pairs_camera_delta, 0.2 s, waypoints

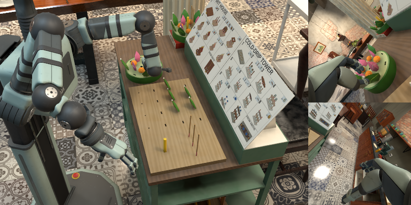R -101 166 962, 2 73 68, 97 15 -18, 81, tips 13 -10 103, 18 89 104, 3 90 105, -11 90 102. L -30 -178 1793, -10 42 90, 21 90 -39, 24, tips 13 -21 105, 20 -57 105, 6 -58 106, -8 -34 55. Base. Camera 1214, -2 -73 -68

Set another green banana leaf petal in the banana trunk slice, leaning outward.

R: position x=+0 y=+0 z=+0 rotation rx=+0.0 ry=+0.0 rz=+0.0 | L: position x=+25 y=+6 z=-29 rotation rx=-7.0 ry=-8.0 rz=-11.0 grip=+1 thumb thumb_x=+0 thumb_y=+0 thumb_z=+0 index index_x=+0 index_y=+0 index_z=+0 middle middle_x=+0 middle_y=+0 middle_z=+0 ring ring_x=+0 ring_y=+0 ring_z=-1 | base forward=+0 left=+0 turn_left=+0.0
